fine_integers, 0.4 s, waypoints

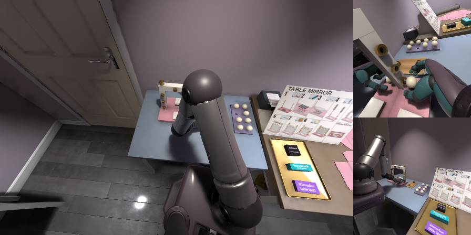R 483 213 56, 79 21 -58, 26 -97 0, 51, tips 15 14 124, 24 80 125, 7 80 126, -10 40 63, -21 39 57. Base. Camera 6 181 745, 49 19 -85, 36 -93 0
48288,21272,5605,-26692,-3544,-13760,5125,1500,1360,12441,2400,7977,12548,674,7994,12560,-1000,4035,6299,-2143,3926,5740,0,0,0

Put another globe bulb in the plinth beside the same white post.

44689,19598,8544,-26974,-4179,-13495,3547,1551,2296,12389,2350,7577,12548,623,7592,12511,-1004,4021,6501,-2111,3934,5906,12,9,-2
